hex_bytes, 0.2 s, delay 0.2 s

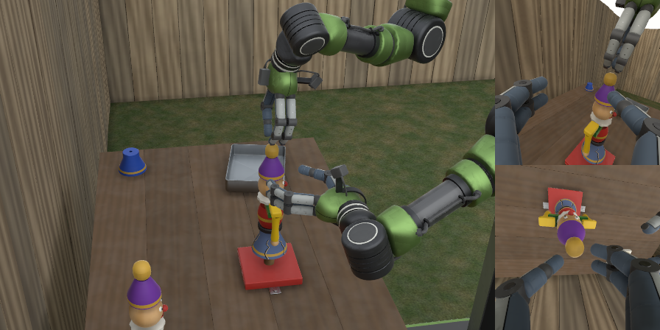R 54 636 1165, -12 97 -19, 35 -14 -93, 34, tips 0 -26 145, 12 25 146, -12 25 146. L 81 663 1031, -73 0 68, 68 0 73, 75, tips 0 47 146, 12 -45 147, -12 -45 147. Base. Camera 991, 0 52 85, 100 0 0

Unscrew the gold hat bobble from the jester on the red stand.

8167F786A8187F287ED0B8008118008007F38008007F3800800800800800800800669800800800800800800800800800800800800
